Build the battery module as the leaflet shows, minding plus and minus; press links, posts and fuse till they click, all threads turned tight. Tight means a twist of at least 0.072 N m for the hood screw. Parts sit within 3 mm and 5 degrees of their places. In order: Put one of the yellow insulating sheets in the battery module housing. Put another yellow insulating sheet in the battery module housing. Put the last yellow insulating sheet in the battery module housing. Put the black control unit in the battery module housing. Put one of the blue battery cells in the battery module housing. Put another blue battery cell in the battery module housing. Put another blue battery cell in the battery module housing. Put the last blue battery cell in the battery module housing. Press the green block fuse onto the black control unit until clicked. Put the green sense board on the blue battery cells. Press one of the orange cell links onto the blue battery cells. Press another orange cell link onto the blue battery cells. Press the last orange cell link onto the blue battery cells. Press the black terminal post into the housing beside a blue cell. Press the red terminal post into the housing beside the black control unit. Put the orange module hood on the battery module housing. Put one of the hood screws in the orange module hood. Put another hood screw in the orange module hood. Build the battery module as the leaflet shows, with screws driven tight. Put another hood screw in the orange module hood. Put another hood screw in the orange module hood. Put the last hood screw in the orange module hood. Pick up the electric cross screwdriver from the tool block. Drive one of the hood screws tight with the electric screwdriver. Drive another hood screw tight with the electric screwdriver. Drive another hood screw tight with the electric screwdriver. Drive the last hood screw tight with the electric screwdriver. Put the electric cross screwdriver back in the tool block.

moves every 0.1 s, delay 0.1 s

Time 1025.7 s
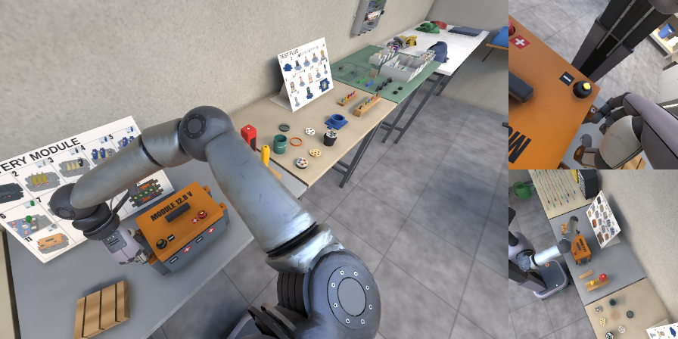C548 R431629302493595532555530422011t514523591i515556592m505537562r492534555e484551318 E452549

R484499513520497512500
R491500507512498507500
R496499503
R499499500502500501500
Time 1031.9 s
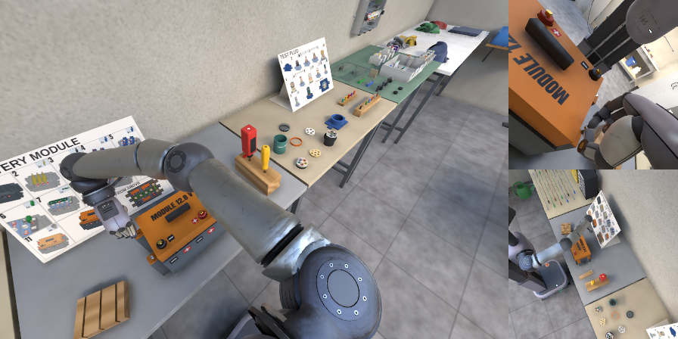C548 R422628312500600500560500420000t515530590i515547591m506538554r492535549e475566314 E452549

R500485498
R500471499
R500463499
R501466499
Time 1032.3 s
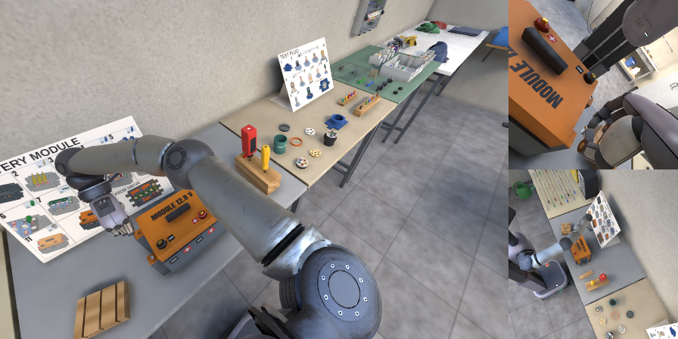C548 R422622312500600500560500420000t515530590i515547591m506538554r492535549e475564314 E452549

R500477498
hold
hold
R500499499
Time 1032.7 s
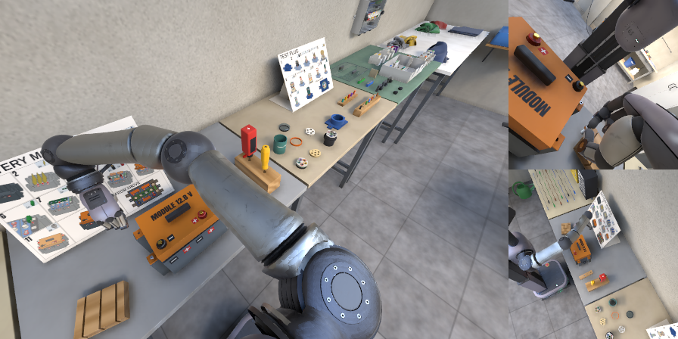C548 R422615312500600500560500420000t515530590i515547591m506538554r492535549e476560313 E452549

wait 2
B504498500
B515494500
B530488500
B542483500
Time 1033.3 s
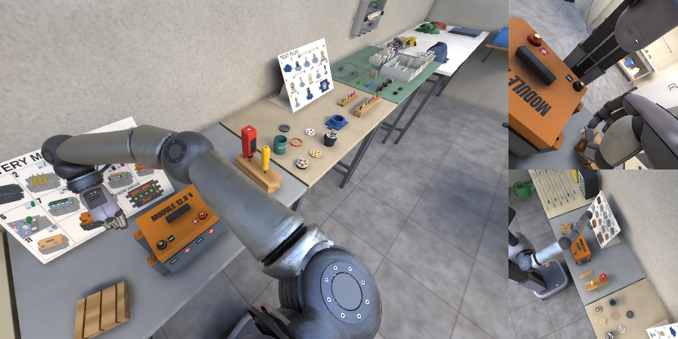C547 R421615313500600500560500420000t515530590i515547591m506538554r492535549e475560315 E452549

B548481500
B544482500
B533486500
B517493500
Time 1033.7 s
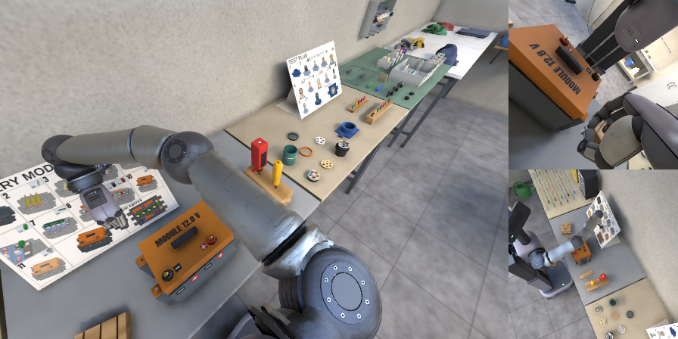C548 R422616312500600499560500420000t515530590i515547591m506538554r492535549e476560312 E452549

hold
hold
hold
hold
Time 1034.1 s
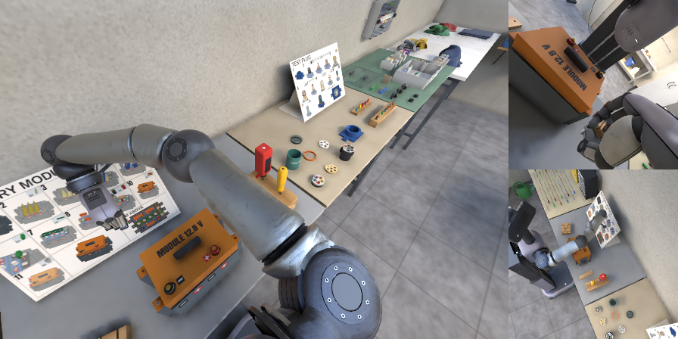C548 R422615312500600500560500420000t515530590i516547591m506538554r492535549e476559314 E452549

hold
hold
hold
hold
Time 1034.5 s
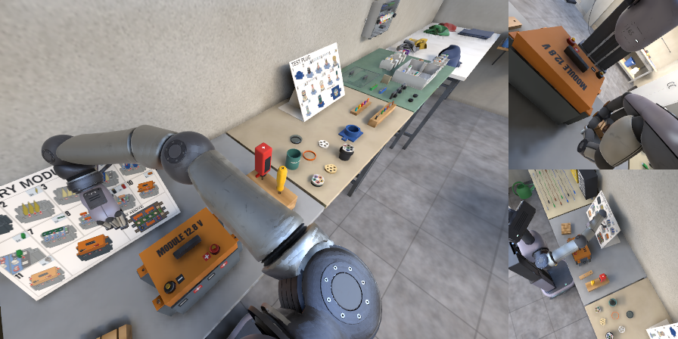C548 R422615312500600500560500420000t515530590i516547591m506538554r492535549e476560313 E452549

hold
hold
R505501490496501497500
R510502479492502493500
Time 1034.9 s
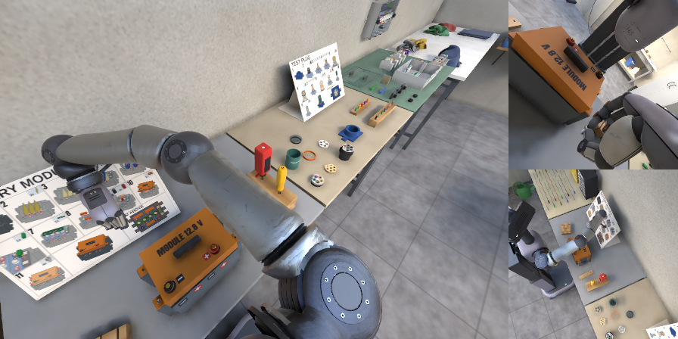C548 R422615312500600500560500420000t515530590i515547591m506538554r492535549e476560313 E452549

R517505463486503488500
R521508453481504484500
R524515449479504483500
R523521452480504483500
